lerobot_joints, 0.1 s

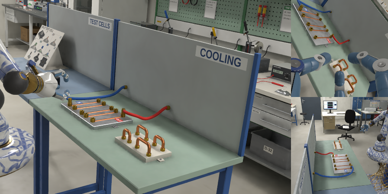R joints -6 -14 -75 138 55 85 -59, 308 -106 281, 73 64 -26, 69 -68 27, 34, tips 0 -25 146, 21 13 147, -21 13 147. Torso joints 512. Base. Camera -18 -1447 679, 43 86 -29, 90 -42 8
{"j1.pos": -5.7, "j2.pos": -13.8, "j3.pos": -75.5, "j4.pos": 138.0, "j5.pos": 55.5, "j6.pos": 85.4, "j7.pos": -59.2, "grip.pos": 24, "thumb_x.pos": 0.0, "thumb_y.pos": -24.9, "thumb_z.pos": 146.4, "index_x.pos": 21.3, "index_y.pos": 12.5, "index_z.pos": 146.9, "middle_x.pos": -21.3, "middle_y.pos": 12.5, "middle_z.pos": 146.9, "t1.pos": 512.0, "forward.pos": 0.0, "left.pos": 0.0, "turn_left.pos": 0.0}

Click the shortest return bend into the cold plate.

{"j1.pos": -11.4, "j2.pos": -4.5, "j3.pos": -78.5, "j4.pos": 137.1, "j5.pos": 61.9, "j6.pos": 85.2, "j7.pos": -63.3, "grip.pos": 24, "thumb_x.pos": 0.0, "thumb_y.pos": -24.9, "thumb_z.pos": 146.4, "index_x.pos": 21.5, "index_y.pos": 12.8, "index_z.pos": 147.0, "middle_x.pos": -21.6, "middle_y.pos": 12.7, "middle_z.pos": 147.0, "t1.pos": 511.4, "forward.pos": 0.0, "left.pos": 0.0, "turn_left.pos": 0.0}
